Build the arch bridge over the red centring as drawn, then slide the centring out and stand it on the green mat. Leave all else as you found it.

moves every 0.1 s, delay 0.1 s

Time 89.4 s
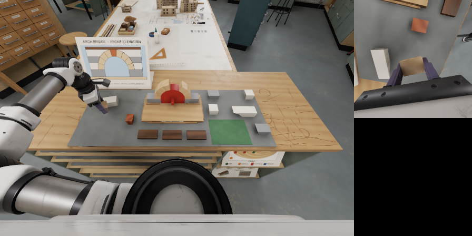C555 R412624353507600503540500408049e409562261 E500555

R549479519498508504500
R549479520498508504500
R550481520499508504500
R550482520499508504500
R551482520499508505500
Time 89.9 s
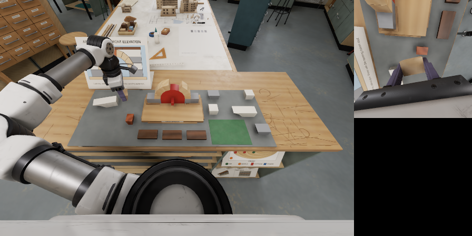C555 R437614363500600500527500404049e414554275 E500555

R551483521499508505500
R551484521499508504500
R551486521499507504500
R552489521500507504500
R552494521500507504500
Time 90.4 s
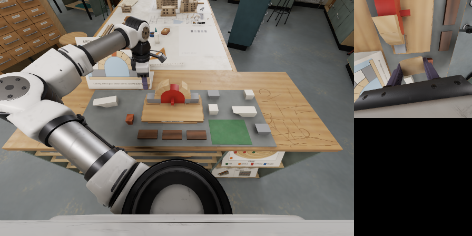C555 R463605373492600498514500401049e426547295 E500555

R551502521500507504500
R550511520500506504500
R546521518500505503500
R540526515501505503500
R527525510
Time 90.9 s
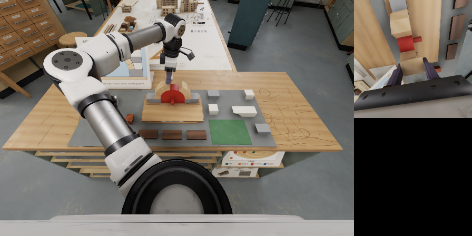C555 R489608384484599499503499400049e442547313 E500555

R517520505500502501500
R508512502
R504507501
hold
hold
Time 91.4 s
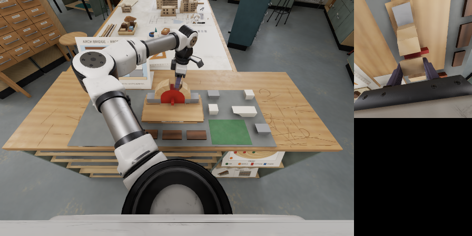C555 R498617387482598500499500400049e449551319 E500555

hold
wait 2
R500501500
R500503500
R500505499
R501505499
